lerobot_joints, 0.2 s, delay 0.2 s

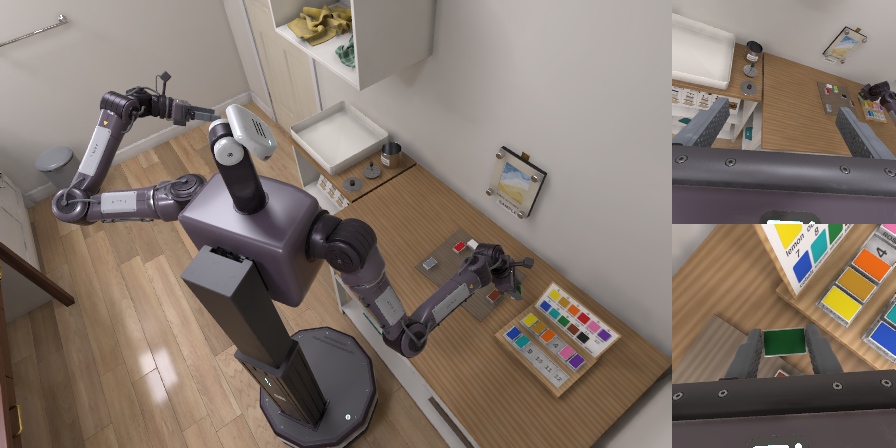R joints -14 28 27 91 -8 -71 -112, 377 -633 79, 12 -55 -83, -98 -21 0, 44. L joints 87 121 -57 121 -53 54 -78, 371 367 543, 57 -66 -48, -56 -75 36, 110. Torso joints 809. Base. Camera -377 -484 1260, 53 34 -78, 41 -90 -11
{"right_j1.pos": -14.4, "right_j2.pos": 28.2, "right_j3.pos": 27.5, "right_j4.pos": 91.0, "right_j5.pos": -7.9, "right_j6.pos": -71.1, "right_j7.pos": -112.2, "right_grip.pos": 40, "left_j1.pos": 87.4, "left_j2.pos": 121.4, "left_j3.pos": -56.5, "left_j4.pos": 120.8, "left_j5.pos": -53.4, "left_j6.pos": 54.3, "left_j7.pos": -77.7, "left_grip.pos": 100, "t1.pos": 808.8, "forward.pos": 0.0, "left.pos": 0.0, "turn_left.pos": 0.0}

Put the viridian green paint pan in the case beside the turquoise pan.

{"right_j1.pos": -19.2, "right_j2.pos": 27.6, "right_j3.pos": 34.7, "right_j4.pos": 89.7, "right_j5.pos": -1.4, "right_j6.pos": -78.0, "right_j7.pos": -104.0, "right_grip.pos": 36, "left_j1.pos": 87.4, "left_j2.pos": 121.3, "left_j3.pos": -56.5, "left_j4.pos": 120.8, "left_j5.pos": -53.4, "left_j6.pos": 54.2, "left_j7.pos": -77.7, "left_grip.pos": 100, "t1.pos": 808.8, "forward.pos": 0.0, "left.pos": 0.1, "turn_left.pos": 0.0}
